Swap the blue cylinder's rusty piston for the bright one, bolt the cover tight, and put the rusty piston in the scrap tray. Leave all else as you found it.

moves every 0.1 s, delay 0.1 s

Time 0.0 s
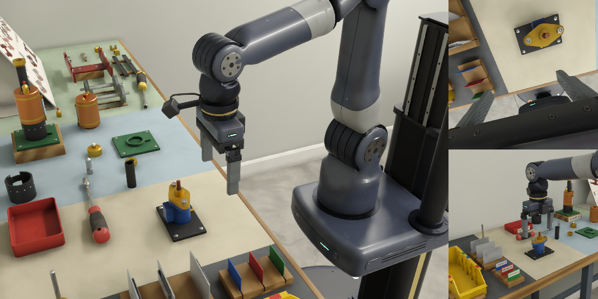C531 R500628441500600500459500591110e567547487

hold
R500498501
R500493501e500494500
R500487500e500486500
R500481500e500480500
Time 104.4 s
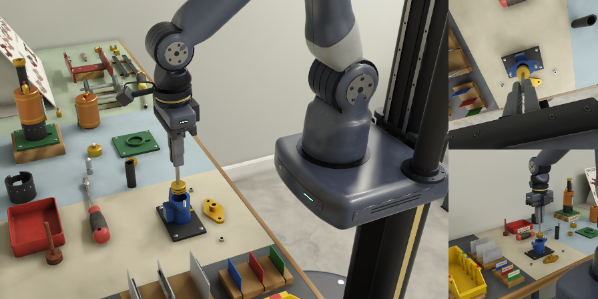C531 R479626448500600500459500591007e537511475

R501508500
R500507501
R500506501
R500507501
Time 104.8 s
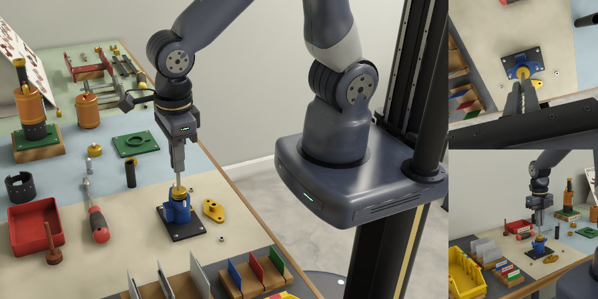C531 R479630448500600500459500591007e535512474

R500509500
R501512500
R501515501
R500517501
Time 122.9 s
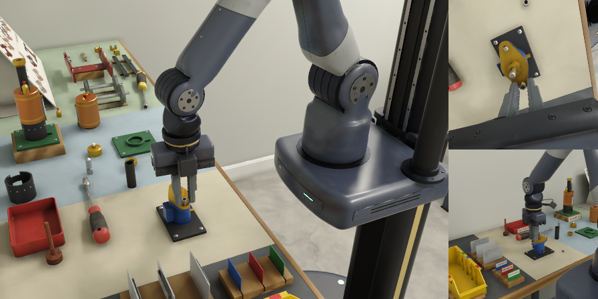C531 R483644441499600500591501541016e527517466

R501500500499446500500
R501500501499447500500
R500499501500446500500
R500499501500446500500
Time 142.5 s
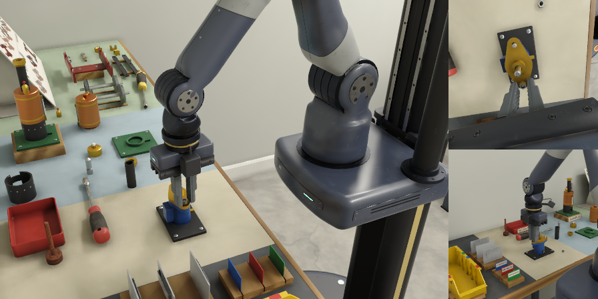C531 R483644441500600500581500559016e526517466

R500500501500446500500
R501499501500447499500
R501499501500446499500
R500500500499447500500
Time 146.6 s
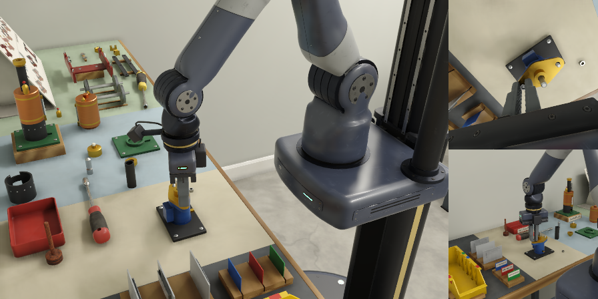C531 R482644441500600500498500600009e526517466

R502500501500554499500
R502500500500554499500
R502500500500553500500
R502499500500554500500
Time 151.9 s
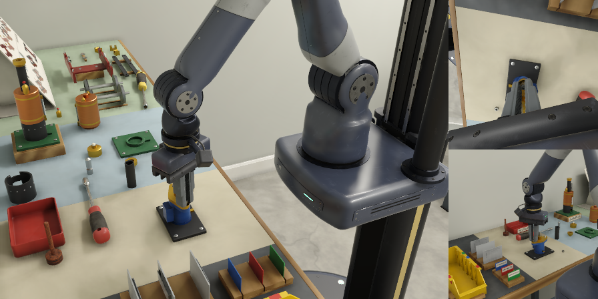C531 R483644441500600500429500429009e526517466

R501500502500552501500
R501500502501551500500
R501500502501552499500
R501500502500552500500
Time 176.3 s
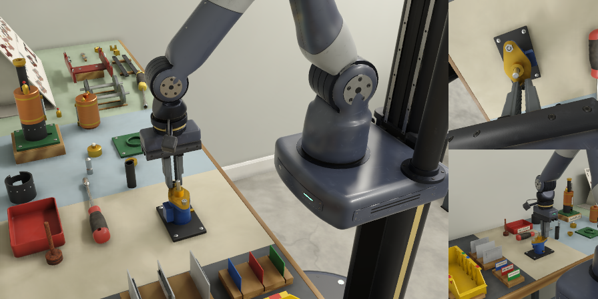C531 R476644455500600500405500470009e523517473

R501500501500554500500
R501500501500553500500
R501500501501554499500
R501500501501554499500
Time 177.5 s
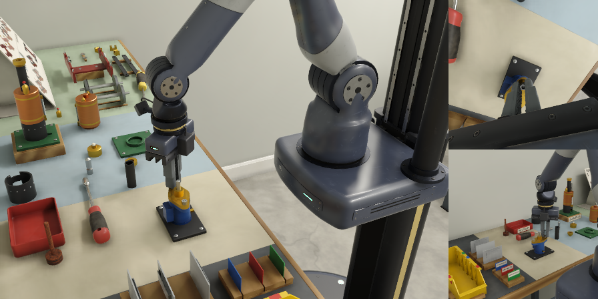C531 R475644456499600500552500585009e523517473

R502500499500553500500
R502500499500553500500
R501500499500553500500
R501500499499554500500
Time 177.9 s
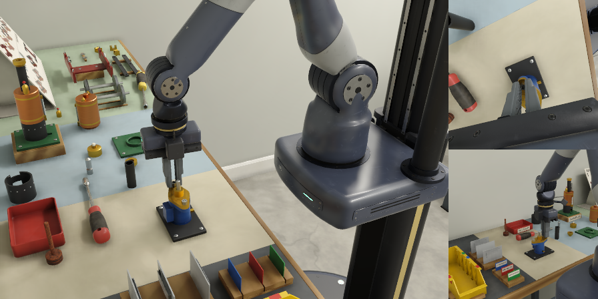C531 R476644456499600501598500522009e523517473

R501500499499554500500
R501500499500554500500
R501500499500554500500
R501500499500550500510
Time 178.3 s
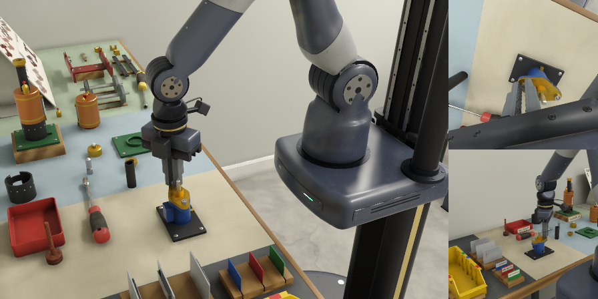C531 R476644456500600500583500444009e523517473

R501500499500532500507
hold
R500499501
R500499501500497500500
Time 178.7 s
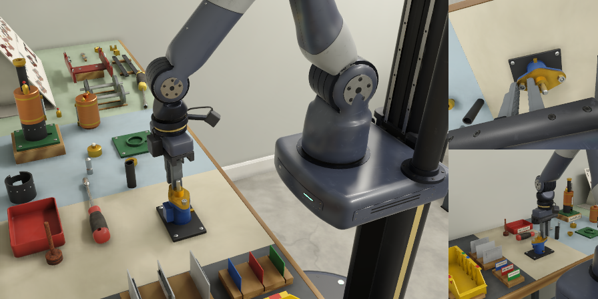C531 R476644455500600500548500412016e523517473

R500499501500478500500
R500500500499457500500
R500500500499448500500
R500500501500446500500
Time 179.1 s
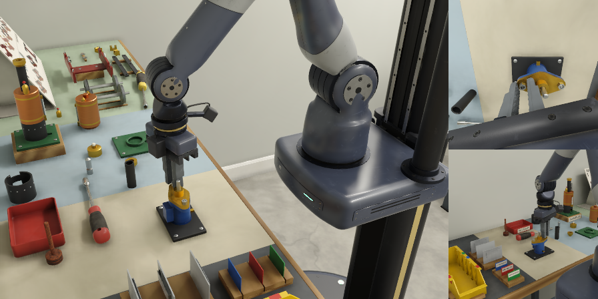C531 R476644455500600500573500432016e523517473

R501499501500446500500
R501499500499447500500
R500499500499445500500
R500500501500446500500
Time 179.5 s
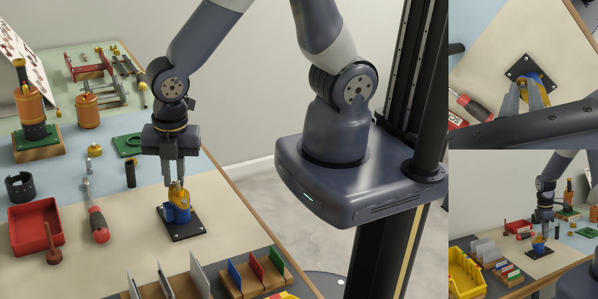C531 R476644455500600500600500506016e523517473

R500500501500446500500
R501500500500447500500
R500499500500446500500
R500499501500446499500
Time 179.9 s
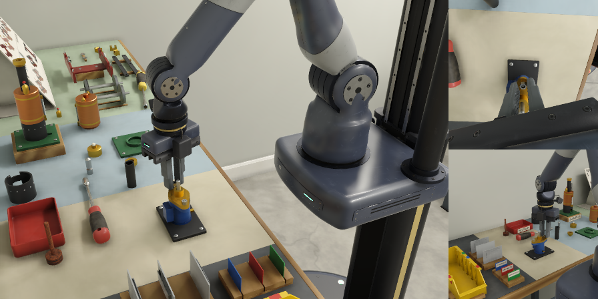C531 R476644455500600500565500576016e523517473

R500500501499446499500
R501500501499447500500
R501500500500446500500
R500499500500446500500
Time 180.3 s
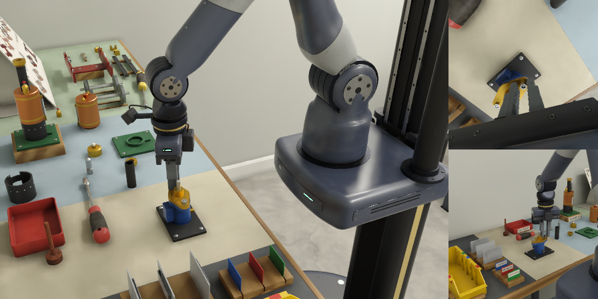C531 R476644455500600500490500600016e523517473

R500499500500446500500
R500500501499447500500
R501500501499447500500
R501500501500446500500
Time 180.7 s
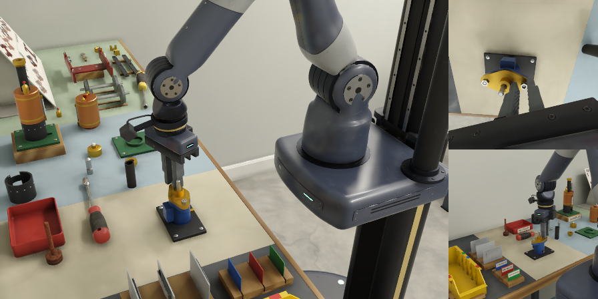C531 R476644455500600500421500562016e523517473

R500499500500447500500
R500500500500446500500
R501500501500446500500
R501499501500446500500
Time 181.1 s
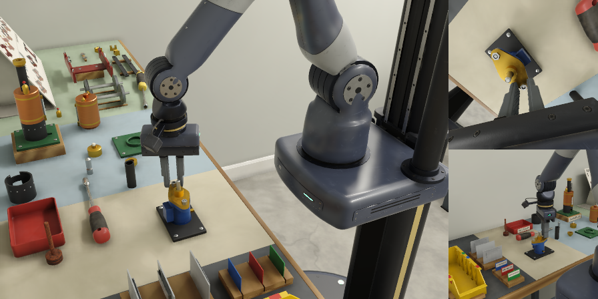C531 R476644455500600500401500487016e523517473

R500499501499446500500
R500500501499450500500
R500500501500468500500
R501499500500489500500
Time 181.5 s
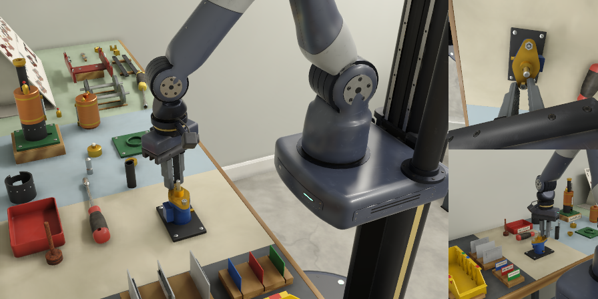C531 R476644455500600500440500420016e523517473

hold
R500500500500500500484
R500500501
hold
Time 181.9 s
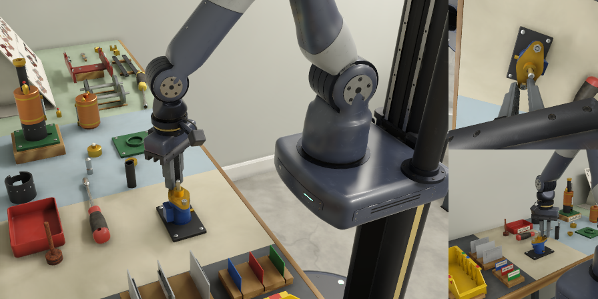C531 R476644455500600500448500414012e523517473

hold
hold
hold
R500500500500523500500
R500500500500545500500
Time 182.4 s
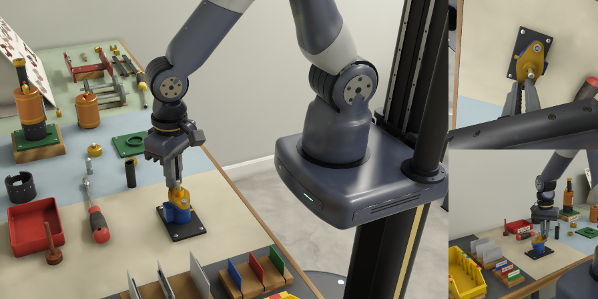C531 R476644455500600500445500416009e523517473

R500500501501553500500
R501500501501554500500
R501500501501553500500
R501500501500554500500
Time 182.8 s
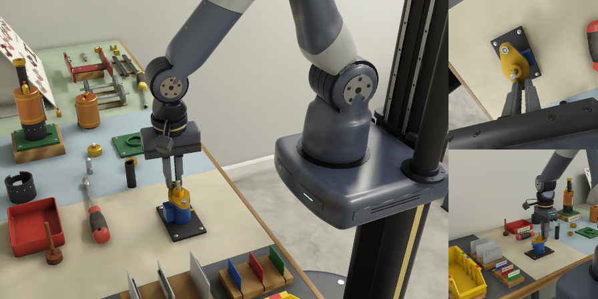C531 R476644455500600500402500481009e523517473

R501500501500553500500
R501500501500554500500
R501500501501554500500
R502500501501553500500
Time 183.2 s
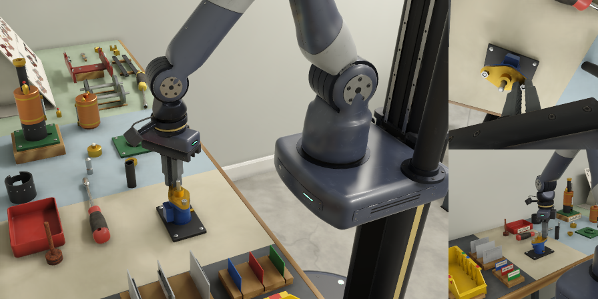C531 R476644455500600500418500557009e523517473

R502500501500554500500
R502500501500553500500
R502500500500553499500
R502500500500554499500
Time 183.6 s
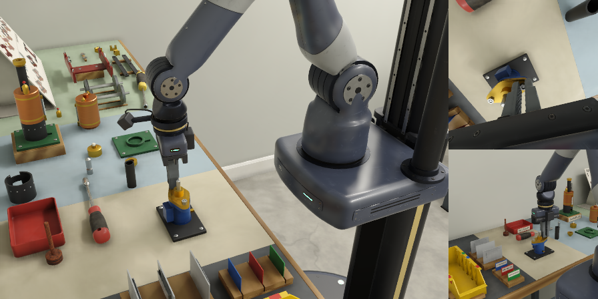C531 R475644455499600500484500599009e523517473

R502500500500554500500
R502500500500553500500
R502500500500553500500
R502500500500555500500
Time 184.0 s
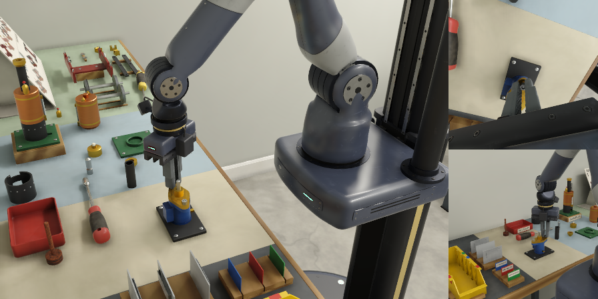C531 R475644456500600500560500580009e523517473

R502500499500553500500
R502500499500553500500
R501500499500553500500
R501500499500555500500
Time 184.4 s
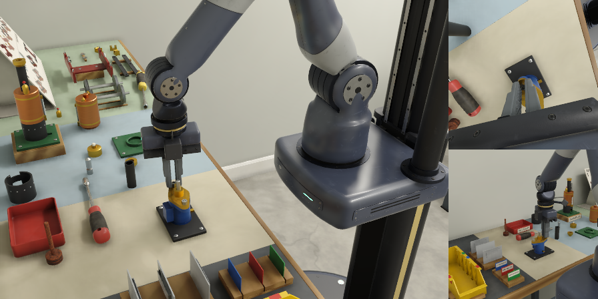C531 R476644456500600501599500512009e523517473

R501500499500554500500
R501500499500554501500
R501500499500553501500
R501500499500550500510
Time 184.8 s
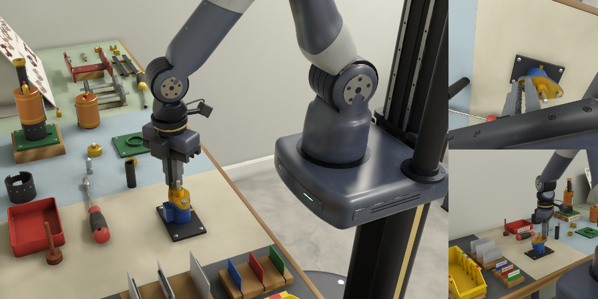C531 R476644456500600501577500436009e523517473

R500499499500531500507
hold
hold
R501500501499497500500
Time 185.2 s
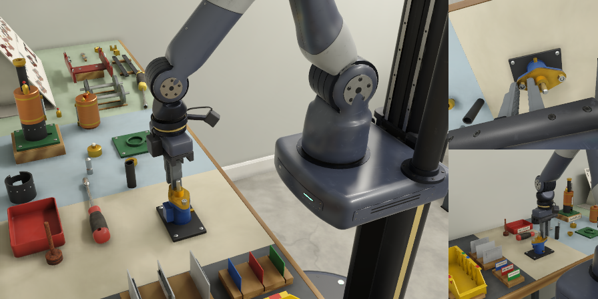C531 R476644455500600501548500412016e523517473

R501500501499478500500
R500500501500457500500
R500500500500448500500
R500499500500447500500
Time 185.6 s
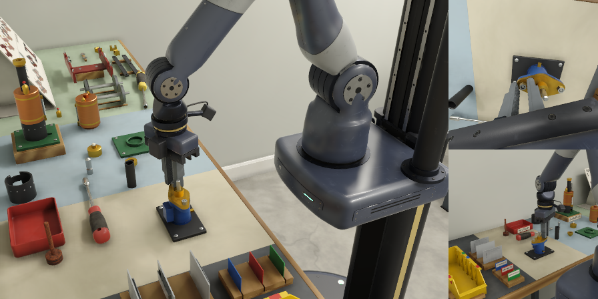C531 R476644455500600500580500440016e523517473

R500499501499446500500
R501500501499447500500
R501500501500447500500
R501499500500446500500
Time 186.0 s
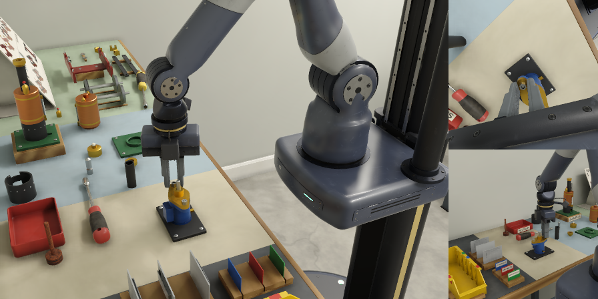C531 R476644455500600500599500516016e523517473

R500499500499446500500
R500500500499446500500
R500500501500447500500
R501500501500446500500
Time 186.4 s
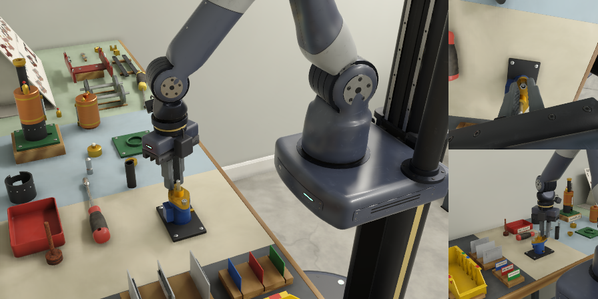C531 R476644455500600500557501582016e523517473

R501499501500447500500
R500499500500446500500
R500500500500447500500
R501500501500447500500
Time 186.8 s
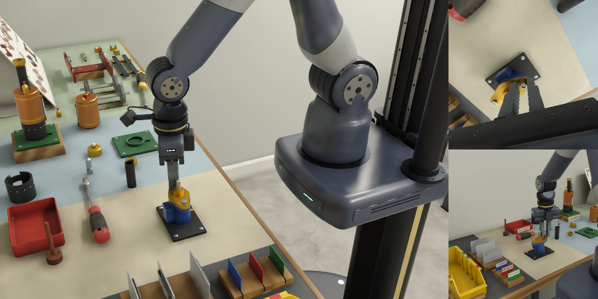C531 R476644455500600500480500598016e523517473

R501500501500446500500
R500499501500446499500
R500499500500446499500
R500500500499447500500
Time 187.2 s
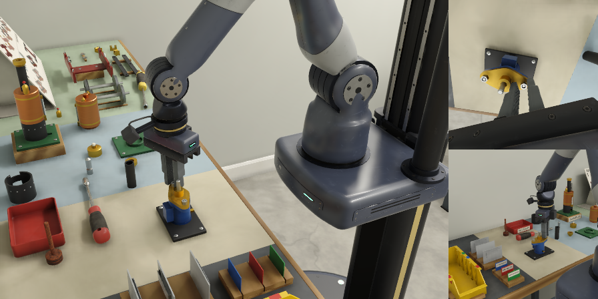C531 R476644455501600500416500554016e523517473

R500500500499446500500
R501500501500447500500
R501500501500446500500
R500499501499447500500
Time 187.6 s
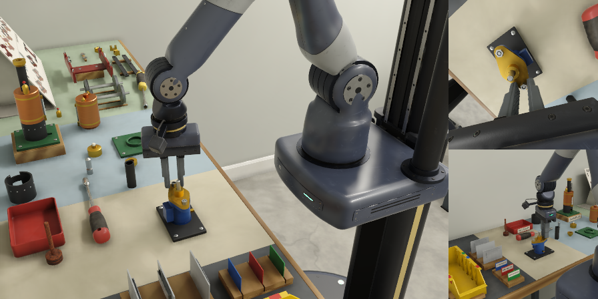C531 R476644455500600500403501476016e523518473

R500499501499447500500
R500499500500450500500
R500500500500468500500
R500500500500489500500
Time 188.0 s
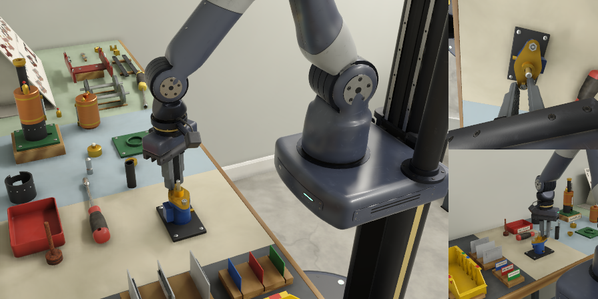C531 R476644455500600500445501417016e523517473

R501500501
R501499501500500501484
hold
hold
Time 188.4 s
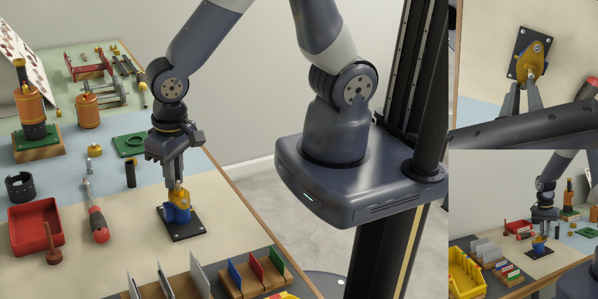C531 R476644455500600500448500414011e523517473

hold
hold
hold
R500500500500522500500
R500500500500545500500
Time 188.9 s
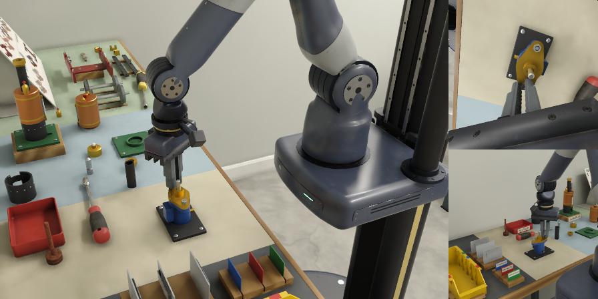C531 R476644455500600500445500416009e523517473

R500500501500554500500
R501500501500554500500
R501500501500554500500
R501500501500554500500
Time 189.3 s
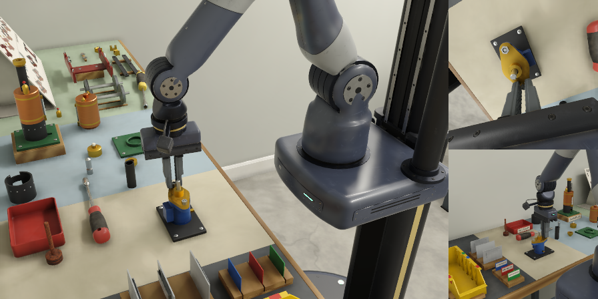C531 R476644455500600500402500481009e523517473

R501500501500553500500
R501500501500554500500
R501500501501554500500
R502500501501554499500
